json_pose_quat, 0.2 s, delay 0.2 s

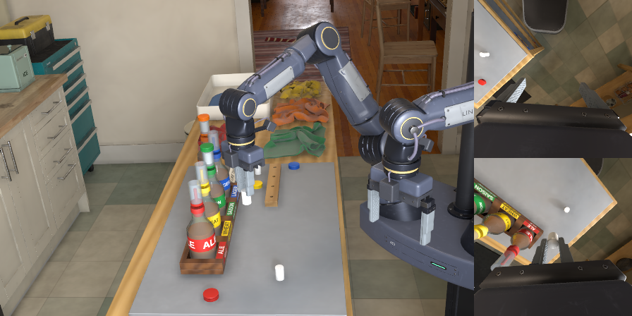R 474 -304 1133, 0 0 -100, 0 100 0, 22. L 429 120 1189, 0 0 -100, 0 100 0, 110. Base. Camera 1246 708 1829, -54 -72 -43, -77 63 -9
{"right": {"position": [0.474, -0.304, 1.133], "rotation": [0.001, 0.002, 1.000, 0.001], "gripper": 0.022}, "left": {"position": [0.429, 0.120, 1.189], "rotation": [0.001, 0.000, -1.000, 0.000], "gripper": 0.110}, "base": [0.000, 0.000, 0.000]}

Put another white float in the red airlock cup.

{"right": {"position": [0.510, -0.389, 1.173], "rotation": [0.002, 0.002, 1.000, -0.001], "gripper": 0.018}, "base": [0.000, 0.000, 0.001]}
